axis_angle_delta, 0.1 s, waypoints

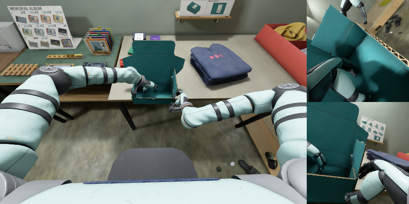R 449 -134 860, 46 38 -80, 84 -46 27, 48, tips 13 9 104, 18 70 105, 3 70 105. L 541 9 815, 14 2 -99, -18 98 -1, 49, tips 13 -8 104, 18 -70 105, 3 -70 105. Base. Head -1 52. Camera 125 -2 1360, 52 -1 -85, -2 -100 0

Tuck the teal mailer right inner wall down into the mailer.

right position: 1.2 0.1 0.3; rotation: -0.25 -0.81 -0.53 4.4; gripper: 4.7; thumb: 0.0 0.0 0.0; index: 0.0 -0.3 0.0; middle: 0.0 0.0 0.0
left position: -0.1 0.1 -1.0; rotation: 0.72 0.45 -0.53 0.6; gripper: 5.4; thumb: 0.1 0.2 0.0; index: 0.2 -0.5 0.0; middle: 0.0 0.0 0.0
base: 0.0 0.0 0.0
head: -0.5 -0.1
